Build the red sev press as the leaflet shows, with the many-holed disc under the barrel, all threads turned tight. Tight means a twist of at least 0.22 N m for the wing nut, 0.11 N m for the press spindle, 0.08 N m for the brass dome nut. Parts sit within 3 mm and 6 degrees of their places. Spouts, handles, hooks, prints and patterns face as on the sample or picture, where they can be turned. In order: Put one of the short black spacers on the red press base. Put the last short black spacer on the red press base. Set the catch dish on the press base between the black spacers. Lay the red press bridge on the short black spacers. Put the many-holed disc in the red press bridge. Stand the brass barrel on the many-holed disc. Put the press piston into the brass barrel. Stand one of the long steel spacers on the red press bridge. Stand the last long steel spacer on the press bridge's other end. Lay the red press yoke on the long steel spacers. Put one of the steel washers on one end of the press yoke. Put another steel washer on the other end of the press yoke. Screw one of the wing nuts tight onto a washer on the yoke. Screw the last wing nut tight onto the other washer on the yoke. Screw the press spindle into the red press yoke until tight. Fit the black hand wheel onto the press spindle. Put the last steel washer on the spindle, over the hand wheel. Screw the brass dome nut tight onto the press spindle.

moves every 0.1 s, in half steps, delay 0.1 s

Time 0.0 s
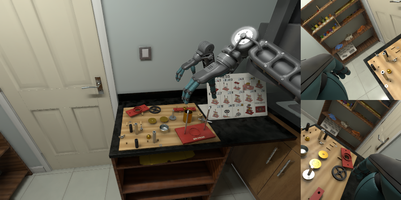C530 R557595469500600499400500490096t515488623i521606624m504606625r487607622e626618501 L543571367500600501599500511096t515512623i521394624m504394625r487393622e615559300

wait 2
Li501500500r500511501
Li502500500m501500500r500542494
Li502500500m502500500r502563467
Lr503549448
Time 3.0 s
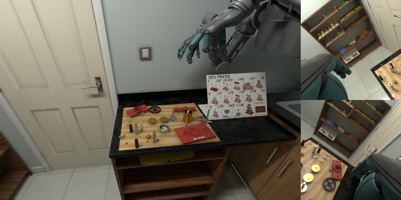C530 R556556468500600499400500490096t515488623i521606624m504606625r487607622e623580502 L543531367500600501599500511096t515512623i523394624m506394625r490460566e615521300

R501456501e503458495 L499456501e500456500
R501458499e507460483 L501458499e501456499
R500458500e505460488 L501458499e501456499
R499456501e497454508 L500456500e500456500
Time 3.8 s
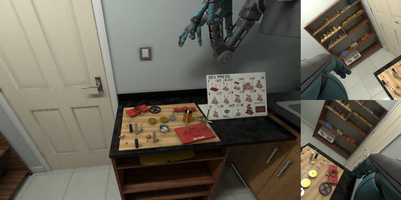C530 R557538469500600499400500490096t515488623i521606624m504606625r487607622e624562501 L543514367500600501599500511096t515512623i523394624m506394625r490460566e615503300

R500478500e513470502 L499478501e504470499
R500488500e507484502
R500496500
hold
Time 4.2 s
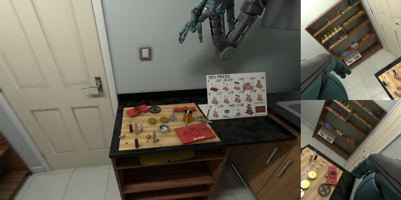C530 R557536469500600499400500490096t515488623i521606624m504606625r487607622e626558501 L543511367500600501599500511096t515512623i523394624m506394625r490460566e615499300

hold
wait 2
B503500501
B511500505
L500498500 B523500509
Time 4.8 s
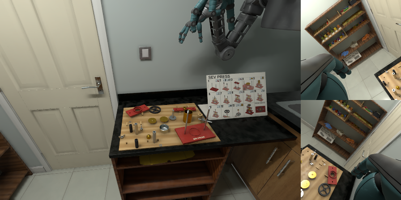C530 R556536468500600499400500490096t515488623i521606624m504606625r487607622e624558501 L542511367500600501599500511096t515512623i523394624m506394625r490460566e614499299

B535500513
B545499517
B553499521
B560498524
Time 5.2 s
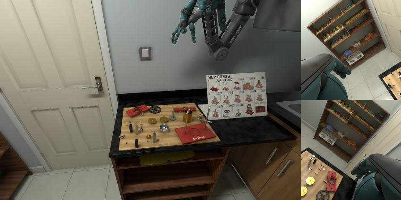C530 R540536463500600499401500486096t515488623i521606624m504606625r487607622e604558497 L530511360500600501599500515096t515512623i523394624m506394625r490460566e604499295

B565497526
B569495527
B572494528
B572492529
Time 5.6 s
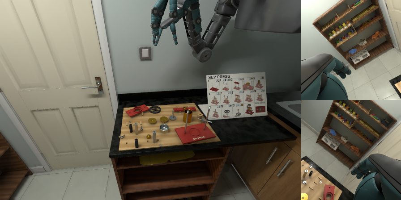C530 R511535452500600499402500479096t515488623i521606624m504606625r487607622e571558491 L509511349500600501598500522096t515512623i523394624m506394625r490460566e586499290

B570491528
B566490526
B560490524
B553490522
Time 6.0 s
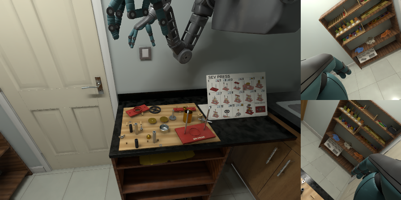C530 R480535440500600500404500472096t515488623i521606624m504606625r487607622e538558485 L486511338500600501596500529096t515512623i523394624m506394625r490460566e569499285

B545491518
B536492514
B525494510
B514497506
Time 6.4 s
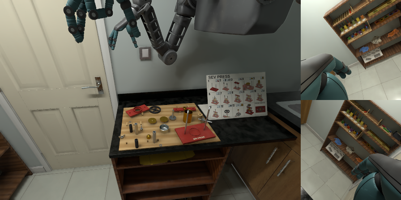C530 R462535433500600500406500467096t515488623i521606624m504606625r487607622e520558481 L473511331500600501594500534096t515512623i523394624m506394625r490460566e559499283

hold
hold
hold
hold
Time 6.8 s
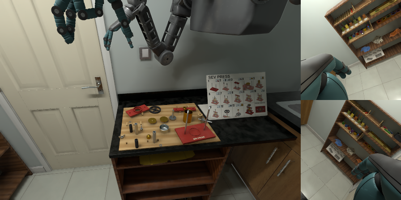C530 R460535432500600500406500466096t515488623i521606624m504606625r487607622e518558480 L471511330500600501594500535096t515512623i523394624m506394625r490460566e558499282

hold
hold
L500514506500502500500t500490501i500514501m500511500
L501532513t500488501i500515501m500512500
L503562524500506500500t500486501i501512500m500512500
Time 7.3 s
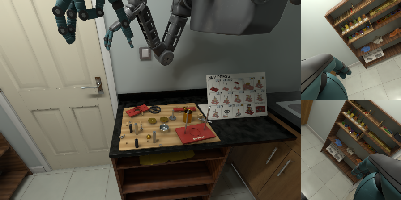C530 R460535432500600499406500466096t515488623i521606624m504606625r487607622e518558480 L471513330500600500594500534089t515506624i523404626m506400625r490460566e559500283

L503584533500508500500t500488500i501511500m500512500
L502598538500510500500t500488500i500512500m500512500
L502600541500510500500t500488500i500512500m500512500
L502602541500510500500t500489500i500512500m500512500
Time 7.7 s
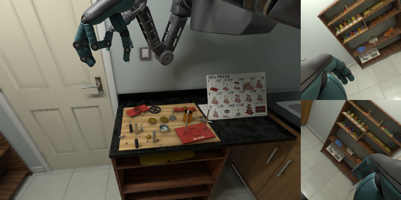C530 R460535432500600500406500466096t515488623i521606624m504606625r487607622e518558480 L472530337500600500596500529058t515491624i524419625m506416625r490460566e561508284

L504602540500510500500t500490500i500505500m500512500
L504602540501510501500t500492500i500505500m500505500e509536513
L504602540501510501500t500497500m500504500e508534515
L504602540500510500500t500497500
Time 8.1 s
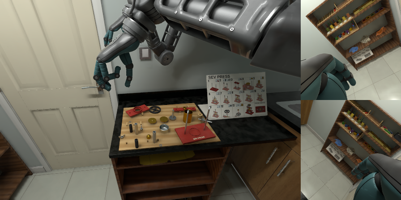C530 R460535432500600500406500466096t515488623i521606624m504606625r487607622e518558480 L473551345500600500598500522036t515479625i524428626m506427625r490460566e562516287

L502602541500510500500t500494499i499504499m500505499r500500499
L502602541500510500500t500499500i500501500m500501500r500499500
L504602540501510501500
L504602540501510501500t500502500
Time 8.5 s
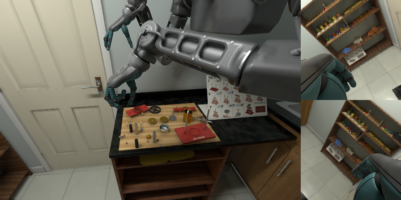C530 R460535432500600500406500466096t515488623i521606624m504606625r487607622e518558480 L473572353500600500599500514030t515476624i524431625m506431625r490460566e563525292

L504602540500510500500i500499500e497536527
L502602541500510500500r500501500e493536531
L502600538500510500500e494538532
L504602540500510500500e495540537
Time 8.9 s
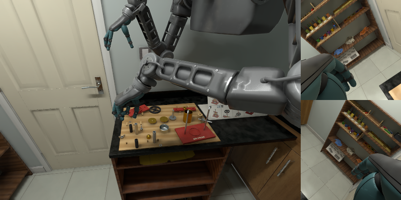C530 R460535432500600500406500466096t515488623i521606624m504606625r487607622e518558480 L474593362500600500600500507032t515477624i524430625m506430625r490460566e562532299

L504602540500510500500e495538539
L502602541501510501500e493538544
L504602540501510501500e493538546
L504600540500510500500e492536548
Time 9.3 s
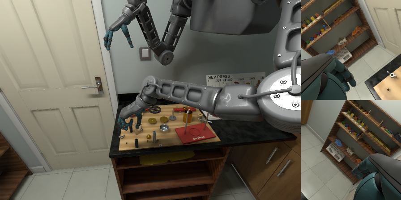C530 R460535432500600500406500466096t515488623i521606624m504606625r487607622e518558480 L475614370500600500600500500032t515477624i524430625m506430625r490460566e561540307

L504594537500508500500e490534549
L504574529500506500500e494526541
L503548519501504501500e497516527
L500522508
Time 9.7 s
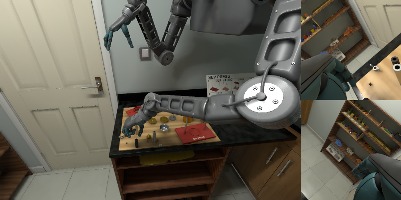C530 R460535432500600500406500466096t515488623i521606624m504606625r487607622e518558480 L476631377500600500600500494032t515477624i524430625m506430625r490460566e559546315

L500508503
hold
hold
hold
L501508499
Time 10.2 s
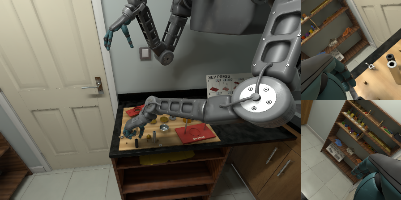C530 R460535432500600499406500466096t515488623i521606624m504606625r487607622e518558480 L476633377500600501600500493032t515477624i524430625m506430625r490460566e559546316

L503518500497500500500
L506532500
L504538502t500495500i500506500m500506500
L503532500t500489500i500512500m500512500
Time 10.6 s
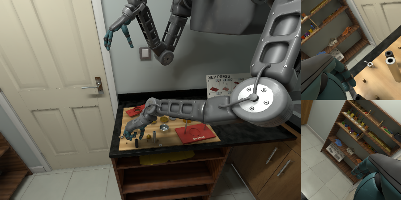C530 R460535432500600500406500466096t515488623i521606624m504606625r487607622e518558480 L477637377500600499600500493032t515477624i524430625m506430625r490460566e559548319

L501520501t500489500i500512500m500512500
L500510500t500491500i500506500m500506500
Lt500497500i500504500m500503500
Lt500498499i499503499m500502499
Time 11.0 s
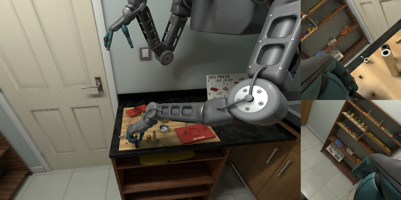C530 R460535432500600499406500466096t515488623i521606624m504606625r487607622e518558480 L477641377500600500600500493011t515467625i524441626m506441626r490460566e560549320

Lt501493497i499505498m500504498r500500498
Lt501488496i499506498m500505497r500500497
Li499505498r500500497
L500498500t501488497i499507498m500506498r500500497
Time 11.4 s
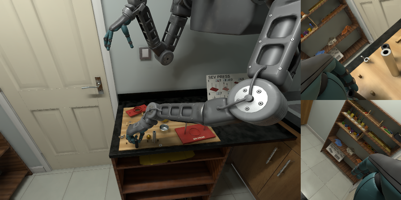C530 R460535432500600499406500466096t515488623i521606624m504606625r487607622e518558480 L477641377500600499600500493009t515466624i524442625m506443625r490460564e560549320

L500488500r500500497
L500472500r500500497
L507444502t501488496r500499497
L520420504500498500500e511480458
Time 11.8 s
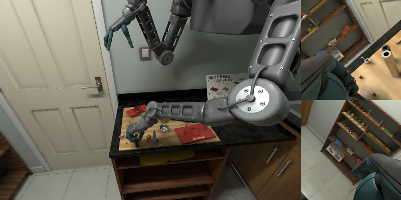C530 R460535432500600499406500466096t515488623i521606624m504606625r487607622e518558480 L477637377500600500600500493008t515466624i525443626m506443625r490460560e560547317

L543414512500496500500r500499497e522480456
L566420519500496500500
L585430526500494500500
L592434525499492499500r500499499
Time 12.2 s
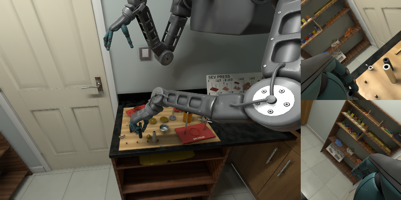C530 R460535432500600499406500466096t515488623i521606624m504606625r487607622e518558480 L487621380500600500600500496008t515466624i525443626m506443625r490459557e567544310

L593438526499492499500e546498483
L595440528500494500500e545498487
L598444528500494500500e546502491
L600446528500492500500e547504498
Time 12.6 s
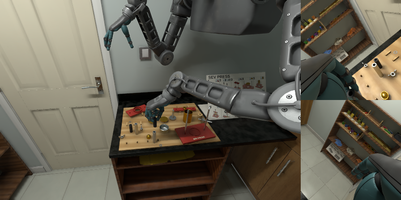C530 R460535432500600499406500466096t515488623i521606624m504606625r487607622e518558480 L506608386499600500600501501008t515466624i525443626m506443625r490458556e577544307

L599444529499492499500e544506504
L598444528499492499500e542508508
L598446528499492499500e540510512
L598450528500492500500e543512518
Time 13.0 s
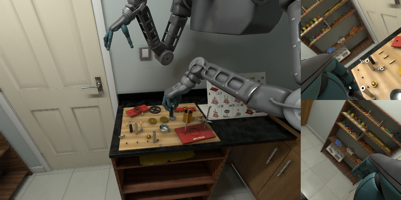C530 R460535432500600499406500466096t515488623i521606624m504606625r487607622e518558480 L527596391500600499600500507008t515466624i525443626m506443625r490458556e586546308

L602460529500492500500e547514522
L606476531499492499500e551514527
L609494531499492499500t502489496r500499500e552512528
L610508533497492500500e554510530
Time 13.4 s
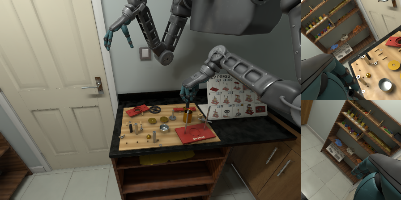C530 R460535432500600499406500466096t515488623i521606624m504606625r487607622e518558480 L548589397500600499599500512008t515466624i525443626m506443625r490458556e596548312

L609518531499492501500e554508530
L603518531500492500500e549506528
L582514523
L554510516499496499500
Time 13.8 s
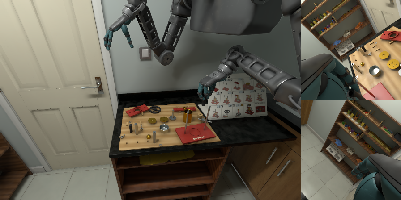C530 R460535432500600499406500466096t515488623i521606624m504606625r487607622e518558480 L570592403499600499598501517008t516466624i525443626m506443625r490457556e606549318

L526506508
hold
hold
hold
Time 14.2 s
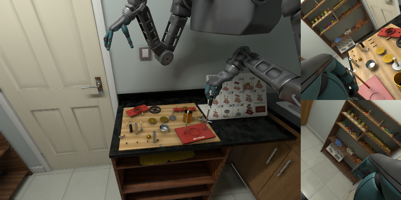C530 R460535432500600499406500466096t515488623i521606624m504606625r487607622e518558480 L575593405499600498598501519008t516466624i525443626m506443625r490457556e608550319

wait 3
L501502499500500503500
L503504500500500506500
L504506502500500506500
L504508502500500506500
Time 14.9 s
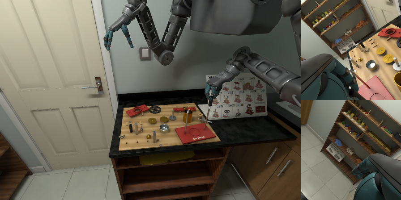C530 R460535432500600499406500466096t515488623i521606624m504606625r487607622e518558480 L575593405497600498598503519008t516466624i525443626m506443625r490457556e608550319

L501512501
L500514500500500503500
L500512500
L501510499
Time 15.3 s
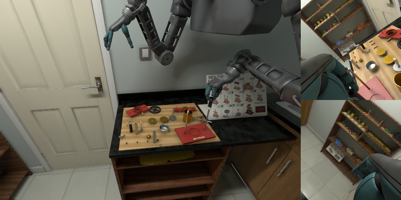C530 R460535432500600499406500466096t515488623i521606624m504606625r487607622e518558480 L575595405494600498598506519008t516466623i525442626m506443625r490457556e608549319

hold
L500508497t501489497i498507497
hold
hold
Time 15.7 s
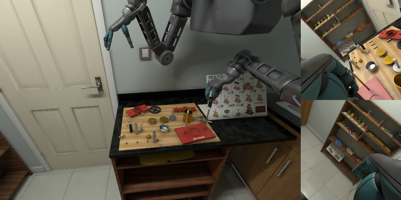C530 R460535432500600499406500466096t515488623i521606624m504606625r487607622e518558480 L575596405494600498598506519008t516466623i525442625m506444625r490457556e608549319

L500504497
L500500497
L500494497
L500488497
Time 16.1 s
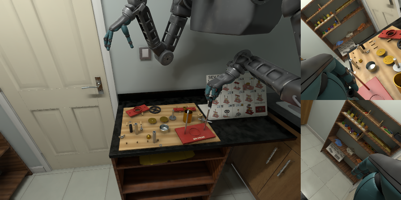C530 R460535432500600500406500466096t515488623i521606624m504606625r487607622e518558480 L575595405495600498598506518008t516466624i524443625m506444625r490457556e609549319

L500486500
L500490500
hold
L500498500
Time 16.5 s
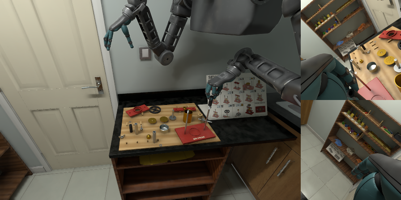C530 R460535432500600499406500466096t515488623i521606624m504606625r487607622e518558480 L575593405495600498598506518008t516466624i524443625m506444625r490457556e609549319

hold
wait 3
L500502497501500499500
L500504497
L500506494504500499500
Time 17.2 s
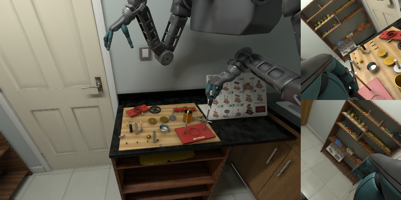C530 R460535432500600499406500466096t515488623i521606624m504606625r487607622e518558480 L575593405495600498598505518008t516466624i524443625m506444625r490457556e609549319

L500508497
L500508497
L500510500e490502498
L500512500
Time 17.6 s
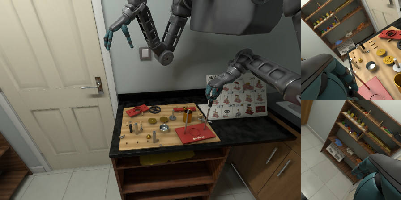C530 R460535432500600499406500466096t515488623i521606624m504606625r487607622e518558480 L575595404496600500598504519008t516466624i524443625m506444625r490457556e608548317

L500510500
L500508500
L500504500
hold
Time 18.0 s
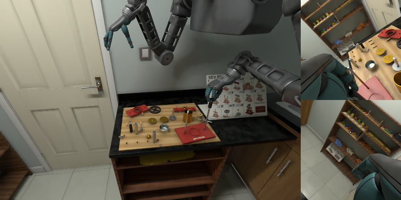C530 R460535432500600499406500466096t515488623i521606624m504606625r487607622e518558480 L575597404496600500598504519008t516466624i524443625m506444625r490457556e608549317

hold
L500512500
L500526500
L500548500504500502500
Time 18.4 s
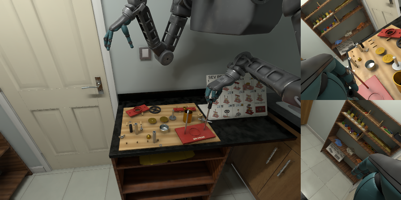C530 R460535432500600499406500466096t515488623i521606624m504606625r487607622e518558480 L575599404496600500598504519008t516466624i524443625m506444625r490457556e608549317

L500564500510502502500
L500576494520502504500
L502576493529502506500e485482465
L500576492535500506500e482482465
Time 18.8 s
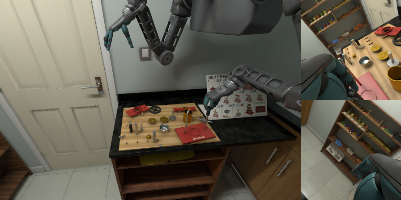C530 R460535432500600499406500466096t515488623i521606624m504606625r487607622e518558480 L575613404493599512598504518008t516467624i524443625m506444625r490457556e606547313

L500574494536502508500e483486472
L500574494532502506500e487492482
L500574494527502506500e486500496
L500568497517500504500
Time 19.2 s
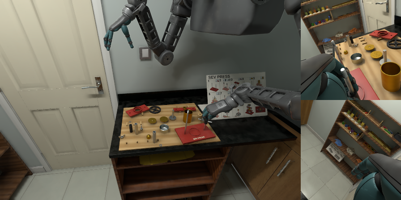C530 R460535432500600499406500466096t515488623i521606624m504606625r487607622e518558480 L576629403490594534598504518009t516467624i524442625m506443625r490457556e603545310

L500558500
L500540500
L500522500501500499500t500491497i498505498m500504498
Lt500497499i499502499m500501499
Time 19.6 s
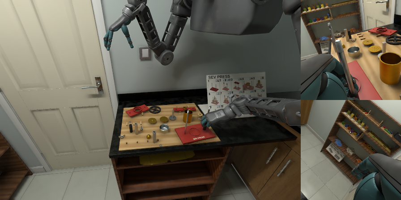C530 R460535432500600499406500466096t515488623i521606624m504606625r487607622e518558480 L576637403490592537598504518009t516467624i524442625m506443625r490457556e602547312

Lt500501500i500499500m500499500
Lt500503500i500497500m500497500
Lt500505500i500495500m500495500
L500500500t500508500i500491500m500489500r500502504
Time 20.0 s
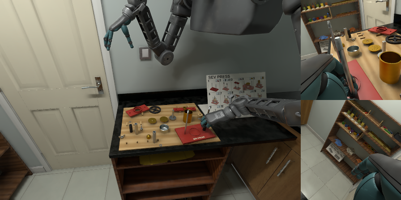C530 R460535432500600499406500466096t515488623i521606624m504606625r487607622e518558480 L576638403490592537598503518016t516470624i524439625m506440625r490457556e602547312

Lt500504500i500494500m500492500r500503506
Lm500496500r500502507
Lr500501505
Lr500500504
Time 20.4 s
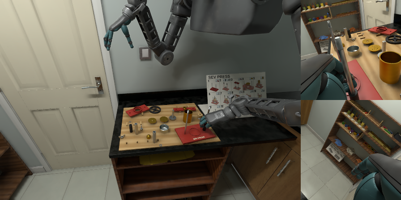C530 R460535432500600499406500466096t515488623i521606624m504606625r487607622e518558480 L576638403490592537598503518027t516474624i524433625m506432625r490460564e602547312

Lt499499500i499500500
hold
hold
L500484500
L500462500497500500500
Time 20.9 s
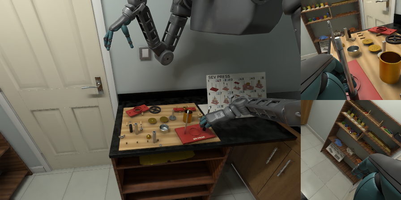C530 R460535432500600499406500466096t515488623i521606624m504606625r487607622e518558480 L576637403490592537598503518026t515474624i523433625m506433625r490460566e602547312

L500432503487500498500e508488485
L500408506478498496500e510492491
L497394508465498494500e516502509
L498392510455498492500e520516531
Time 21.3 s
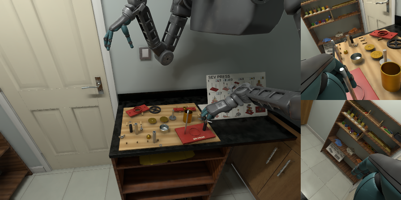C530 R460535432500600499406500466096t515488623i521606624m504606625r487607622e518558480 L575620403492597523598504518026t515473624i523433625m506433625r490460566e605545310

L495392510459498491500e515522540
L488398508469498493500t500503500i500497500m500497500e509520537
L464420502482498495500e494518527
L436448504493498498500e478518520
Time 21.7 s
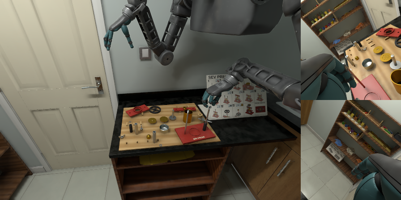C530 R460535432500600499406500466096t515488623i521606624m504606625r487607622e518558480 L572600404496600501598504519030t515476624i523430625m506430625r490460566e606549317

L408480502497496500500e462518515
L394500501500494500500e454520517
L388516504e447520518
L389524503500496500500e447518518
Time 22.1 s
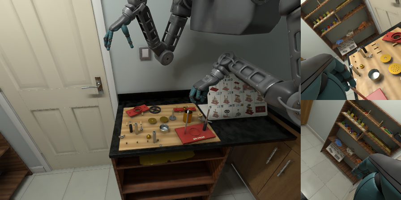C530 R460535432500600500406500466096t515488623i521606624m504606625r487607622e518558480 L552598405496600500598503522032t515476624i523430625m506430625r490460566e597553321

L391528501500496500500e446516521
L392532503501494499500e448514523
L394536501e446512524
L394536501500496500500e445510525
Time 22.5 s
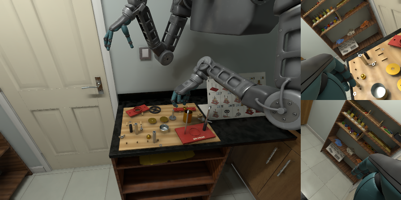C530 R460535432500600500406500466096t515488623i521606624m504606625r487607622e518558480 L530605406498600500597502525032t515476624i523430625m506430625r490460566e587556325

L394536501500496500500e445510528
L392536503501494499500e443508532
L392536503501494499500e442504534
L394536501e440502535
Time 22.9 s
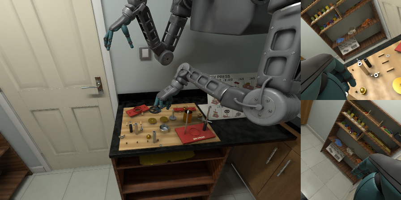C530 R460535432500600500406500466096t515488623i521606624m504606625r487607622e518558480 L508612406498600500596502529032t515476624i523430625m506430625r490460566e575558332

L394536501500496500500e441500537
L394536501500496500500e440498541
L392536503500496500500e438494545
L397538502500496500500e438490548
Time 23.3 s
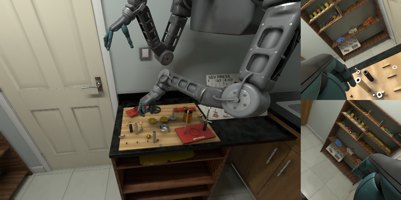C530 R460535432500600500406500466096t515488623i521606624m504606625r487607622e518558480 L486620406499600499595501531032t515476624i523430625m506430625r490460566e562557340

L402546502501494499500e441488551
L412552501
L435546499
L460534501500498500500
